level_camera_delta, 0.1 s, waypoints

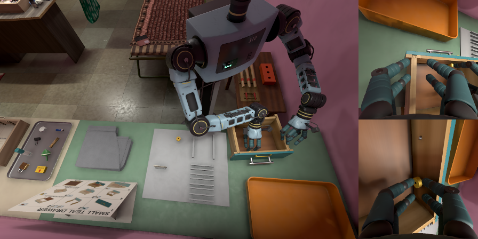R 335 859 279, 2 85 -53, 3 -53 -84, 13, tips 18 -15 131, 19 15 131, -19 15 131, -19 -15 131. L 512 801 292, -21 81 -55, -96 -28 -4, 32, tips 19 24 131, 19 -24 131, -19 -24 131, -19 24 131. Base. Camera 947, -5 88 47, 100 6 0

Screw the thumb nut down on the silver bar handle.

R501501501500499500501t500500500i500500500m500500500r500500500 L497523498502501500501t500501500i500500500m500499500r500500500 B500501501
